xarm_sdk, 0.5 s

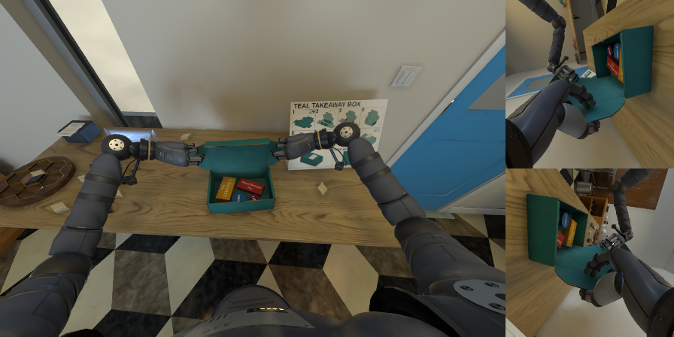R 580 -160 181, 72 41 -56, -50 87 0, 29, tips 14 25 125, 24 68 125, 6 69 125, -10 40 66, -22 39 60. L 586 152 182, 70 -44 -56, 53 85 0, 28, tips 14 -24 124, 23 -67 126, 7 -68 126, -10 -40 66, -21 -39 59. Base. Head -6 49. Camera 128 -8 615, 65 -7 -76, -11 -99 0
right.set_servo_cartesian([580.2, -160.3, 181.3, -179.8, 55.8, -150.0])
right.set_gripper_position(255)
right.move_thumb(14.4, 24.7, 124.5)
right.move_index(23.6, 67.6, 125.3)
right.move_middle(6.2, 69.3, 125.4)
right.move_ring(-9.9, 39.9, 65.9)
right.move_little(-21.6, 39.0, 60.0)
left.set_servo_cartesian([585.9, 151.7, 181.7, -179.8, 56.1, 147.9])
left.set_gripper_position(249)
left.move_thumb(14.2, -24.1, 124.2)
left.move_index(23.3, -66.7, 125.5)
left.move_middle(6.8, -67.6, 125.6)
left.move_ring(-9.8, -40.1, 65.7)
left.move_little(-21.1, -39.4, 59.1)
base.move(0.0, 0.0, 0.0)
head.move(-6.2, 49.1)

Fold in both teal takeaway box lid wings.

right.set_servo_cartesian([548.8, -152.9, 179.3, -180.1, 59.6, -162.0])
right.set_gripper_position(138)
right.move_thumb(14.6, 23.1, 124.5)
right.move_index(23.6, 57.8, 125.3)
right.move_middle(6.2, 70.7, 125.3)
right.move_ring(-9.9, 39.9, 65.7)
right.move_little(-21.1, 39.7, 59.4)
left.set_servo_cartesian([555.8, 146.2, 180.1, -179.9, 59.7, 159.7])
left.set_gripper_position(132)
left.move_thumb(15.3, -21.8, 124.2)
left.move_index(23.3, -55.8, 125.6)
left.move_middle(5.8, -68.3, 125.5)
left.move_ring(-9.9, -40.3, 65.5)
left.move_little(-20.9, -39.7, 58.6)
